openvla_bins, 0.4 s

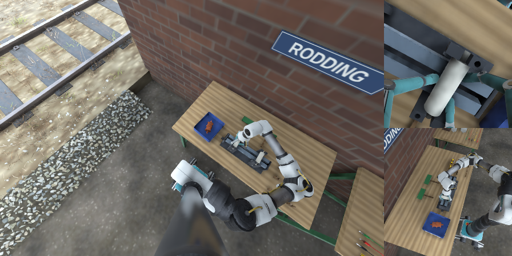R 363 116 1038, 0 36 93, -79 -58 22, 42, tips 0 -23 200, 24 17 199, -23 17 199. Base. Camera 1119, 0 -36 -93

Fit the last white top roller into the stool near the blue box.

128 128 128 128 128 128 97 128 118 127 138 132 128 119 131 128 128 128 128
